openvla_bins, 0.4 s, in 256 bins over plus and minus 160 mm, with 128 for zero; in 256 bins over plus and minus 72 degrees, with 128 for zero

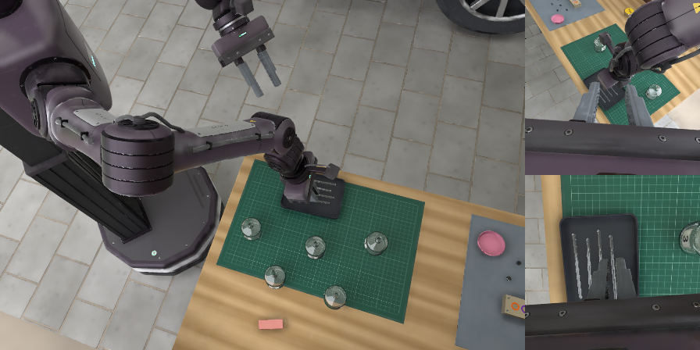R 125 48 987, 39 45 80, -23 89 -39, 8. L 8 -179 808, 49 83 26, -82 54 -17, 32. Camera 971, -9 -41 -91

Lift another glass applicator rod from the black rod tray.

131 134 138 128 127 128 21 128 128 128 128 128 128 74
